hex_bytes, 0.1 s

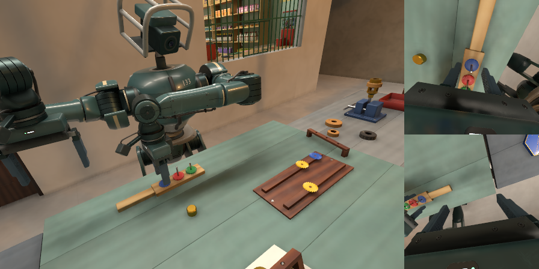R -356 250 357, 0 100 -1, -91 0 -42, 110. L -153 367 457, 1 100 -1, -54 1 84, 48. Base. Camera 415, -4 47 88, 100 10 0

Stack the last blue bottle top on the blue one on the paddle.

80080080080080080000074C7AC7458008008008FA800800800
